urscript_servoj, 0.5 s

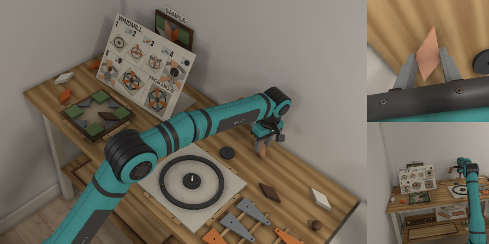R joints 3 32 68 0 80 -88, 964 -42 44, 0 0 -100, -100 9 0, 37. Camera 74 -638 1176, 45 54 -71, 81 -59 7
servoj([0.0456, 0.5556, 1.1845, -0.0035, 1.3976, -1.5296])
rq_move(169)

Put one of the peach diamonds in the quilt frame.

servoj([0.0454, 0.5532, 1.1613, -0.0039, 1.4240, -1.5293])
rq_move(183)
